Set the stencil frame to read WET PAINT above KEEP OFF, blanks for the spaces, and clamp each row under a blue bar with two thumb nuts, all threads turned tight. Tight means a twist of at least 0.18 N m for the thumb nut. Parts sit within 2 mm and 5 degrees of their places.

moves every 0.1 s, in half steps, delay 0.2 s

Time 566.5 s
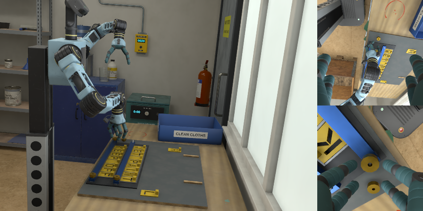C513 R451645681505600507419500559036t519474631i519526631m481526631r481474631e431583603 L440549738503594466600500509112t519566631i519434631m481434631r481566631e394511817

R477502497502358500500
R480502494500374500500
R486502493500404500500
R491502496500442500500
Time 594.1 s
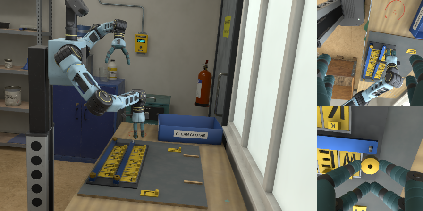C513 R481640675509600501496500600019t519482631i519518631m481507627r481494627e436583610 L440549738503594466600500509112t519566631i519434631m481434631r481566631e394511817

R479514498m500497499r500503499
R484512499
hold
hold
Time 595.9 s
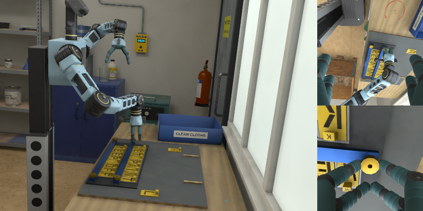C513 R478645675508600501496499600020t519482631i519518631m481508627r481492628e434585609 L440549738503594466600500509112t519566631i519434631m481434631r481566631e394511817

R498502498t500506498i500488496m500501500
Rt500505498i500489496r500499501
Rt500506498i500488496m500500499r500501500
Rt500507497i500487495m500498499
R497502497500506498500t500508498i500486495r500503499
R499502494500520498500t500508497i500485494m500497499
R498500492500542500500t500509497i500483493m500496498r500504498e496504501
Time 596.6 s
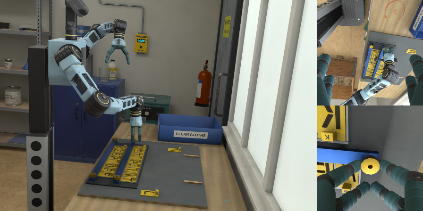C513 R478646675508600502496499600020t519482631i519518631m481508627r481492628e434585609 L440549738503594466600500509112t519566631i519434631m481434631r481566631e394511817

R497502488500568500500i500483494e493510504
R495502485500596500500
R490500482500618498500
R488500482500632498500
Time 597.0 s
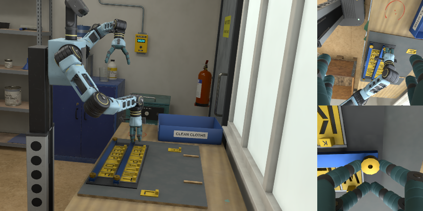C513 R478646674508600500514499599019t519483631i519518631m481507627r481493627e433585609 L440549738503594466600500509112t519566631i519434631m481434631r481566631e394511817

R484500483500638498500
R481502486500642500500
R479502490500642500500
R478502494500642500500
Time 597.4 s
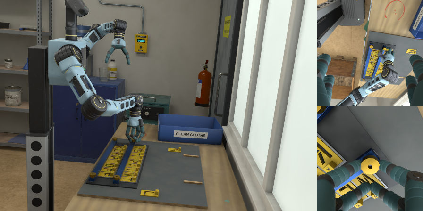C513 R476646672507600495574499568019t519482631i519518631m481507627r481494627e429590611 L440549738503594466600500509112t519566631i519434631m481434631r481566631e394511817

R477500497498642498500
R478500501498642498500t500510497i500483493m500496499r500504498
R478500505498644500500e464532542
R481502508500642500500
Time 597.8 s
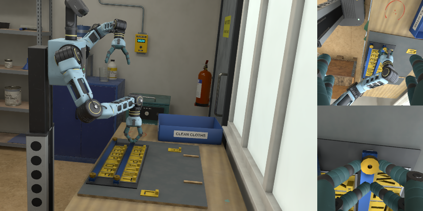C513 R473646671501600492600499495019t519482631i519518631m481507627r481494627e424596616 L440548738503594466600500509112t519566631i519434631m481434631r481566631e394511817

R484502512500642500500m500496498
R487500515498642500500
R489500517498642500500i500485494m500497498
R494502520498642500500
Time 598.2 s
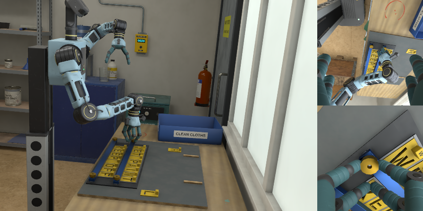C513 R470646672494600494566499425019t519482631i519517631m481506627r481494627e417601623 L440549738503594466600500509112t519566631i519434631m481434631r481566631e394511817

R498502519498642498500e461516566
R502502518498634498500e466512562
R503500516498620500500e471508557
R504500509500592500500
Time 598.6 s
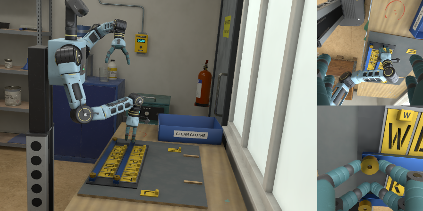C513 R469646675491600500493499400019t519482631i519517631m481507627r481494627e410605634 L440548738503594466600500509112t519566631i519434631m481434631r481566631e394511817

R503500505500556500500
hold
R498500498
hold
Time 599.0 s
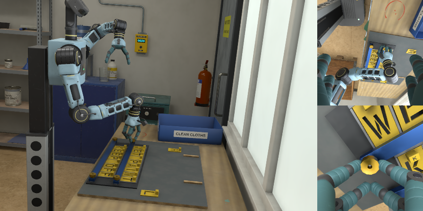C513 R469646678492600504441499420019t519482631i519518631m481507627r481494627e406606642 L440549738503594466600500509112t519566631i519434631m481434631r481566631e394511817

hold
R497500497500494500500t500508498i500488496m500497499r500503499
R497500497500488500500t500503500i500496499m500499500r500501500
R497500497500488500500t500499500i500501500m500501500r500499500
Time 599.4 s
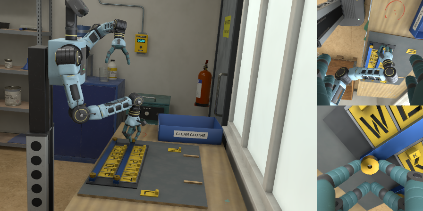C513 R469646678492600504438499422020t519482631i519518631m481507627r481494627e406606642 L440549738503594466600500509112t519566631i519434631m481434631r481566631e394511817

R497500497500488500500t500497500i500503500m500503500r500497500
R497500495500474500500t500495500i500505500m500505500r500495500
R494496491500452500500t500492499i500508500m500513502r500486502
R493494487500416500500t500495500i500505500m500514503r500486503
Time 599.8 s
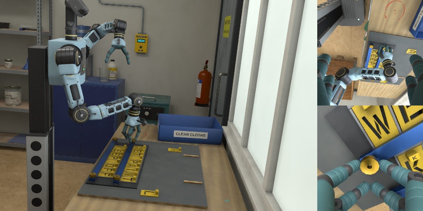C513 R469646678492600504443498418025t519479631i519520631m481509627r481492628e406606642 L440549738503594466600500509112t519566631i519434631m481434631r481566631e394511817

R494494481500384500500t500498500m500512503r500488503e534488439
R495496478500364500500m500508502r500493502e542482428
R501496475500354502500r500496501
R503498477500352502500r500497500
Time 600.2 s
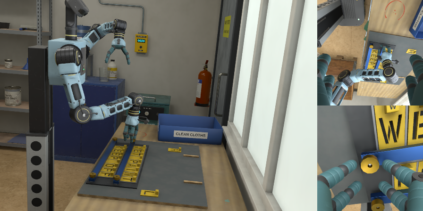C513 R469646676492600499487498401036t519473631i519526631m481522630r481478631e409605636 L440549738503594466600500509112t519566631i519434631m481434631r481566631e394511817

R508498478500352502500
R510498479500352502500
R515500483502350502500
R517500486500350502500
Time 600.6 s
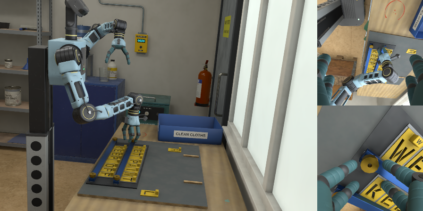C513 R470645672495600493564498424036t519474631i519526631m481525631r481474631e417601625 L440549738503594466600500509112t519566631i519434631m481434631r481566631e394511817

R521500491500350502500
R522500495500352502500
R521500502500352502500
R520498506500352502500
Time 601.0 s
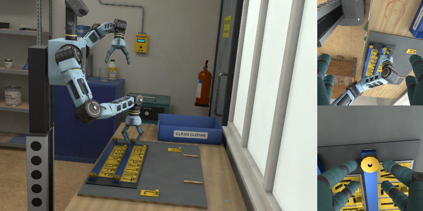C513 R473645670501600491600498497036t519474631i519526631m481525631r481474631e423596617 L440549738503594466600500509112t519566631i519434631m481434631r481566631e394511817

R517498511502350500500
R513498514502350500500
R510500516502350500500
R506500519500350500500
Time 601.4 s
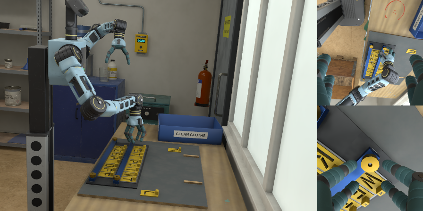C513 R476645672507600495569499572036t519474631i519526631m481525631r481474631e429590612 L440549738503594466600500509112t519566631i519434631m481434631r481566631e394511817

R502500520500350500500
R496498521500350500500
R492498520500350502500
R488498519500350500500
